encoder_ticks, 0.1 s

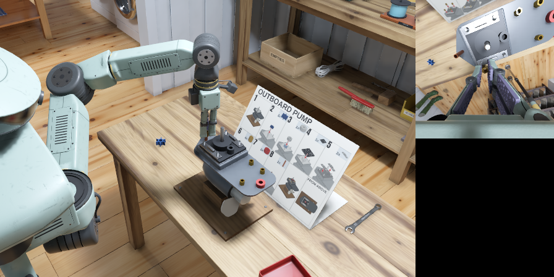R joints -67 115 72 99 62 101 -18, 674 84 299, 0 0 -100, -36 -93 0, 12. Torso joints 616. Base. Camera 112 -639 1008, 48 61 -63, 79 -61 0
1289,3357,2872,3177,2751,3203,1839,12,616,0,0,2048

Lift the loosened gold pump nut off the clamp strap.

1335,3372,2870,3175,2736,3202,1767,7,615,0,0,2048
